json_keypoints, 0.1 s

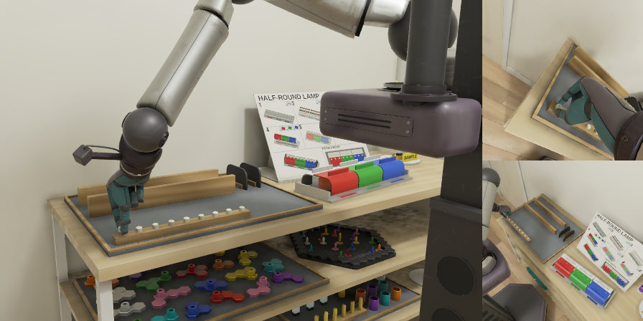R 384 461 45, 0 0 -100, 100 0 0, 1, tips 15 35 125, 16 59 126, 6 44 66, -10 41 58, -22 40 53. Base. Camera -451 721 369, 82 -53 -22, -55 -84 1
{"arm": {"points": [384.2, 461.2, 165.3, 373.2, 461.0, 45.3, 394.4, 460.9, 45.2], "thumb": [15.0, 35.1, 124.7], "index": [15.7, 58.5, 125.8], "middle": [6.5, 44.1, 65.6], "ring": [-9.8, 41.0, 58.4], "little": [-21.5, 40.2, 53.2]}, "base": [0.0, 0.0, 0.000]}

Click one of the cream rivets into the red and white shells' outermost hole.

{"arm": {"points": [386.6, 435.6, 205.0, 376.3, 435.4, 85.0, 396.3, 435.3, 85.0], "thumb": [15.5, 41.1, 122.7], "index": [16.7, 53.5, 123.8], "middle": [6.4, 44.0, 65.4], "ring": [-9.8, 41.8, 57.7], "little": [-21.2, 40.2, 53.1]}}
